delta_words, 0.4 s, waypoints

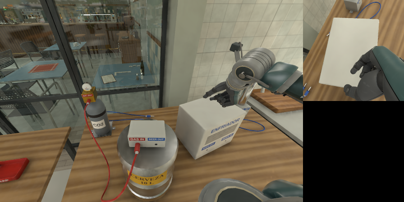R 245 306 449, -54 72 43, 84 48 26, 14, tips 15 26 124, 15 67 125, 6 44 74, -10 40 66, -21 39 60. Base. Head -44 36. Camera 668, 0 59 81, 100 0 0

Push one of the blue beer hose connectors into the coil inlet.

R right 0 open 1t500500500i500501500m500500500r500500500l500500500 B510416568
